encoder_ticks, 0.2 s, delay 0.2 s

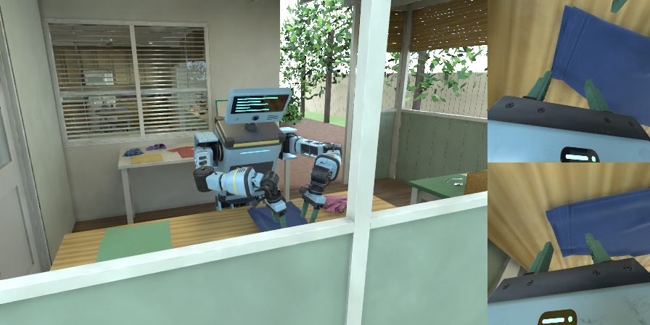R joints 106 19 -78 72 90 -85 141, 590 -62 919, -4 26 -96, -100 -1 4, 63. L joints 116 21 -95 71 103 -76 -41, 596 73 921, -3 -25 -97, -100 -1 3, 63. Torso joints 412. Base. Camera 1739 -650 1547, -90 33 -26, 35 94 -2
3258,2269,1164,2866,3068,1078,3647,63,3372,2285,973,2858,3216,1185,1585,63,412,0,0,2048

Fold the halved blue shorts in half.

3211,2226,1153,2761,3052,1109,3578,63,3315,2242,955,2754,3220,1214,1521,63,413,0,0,2048
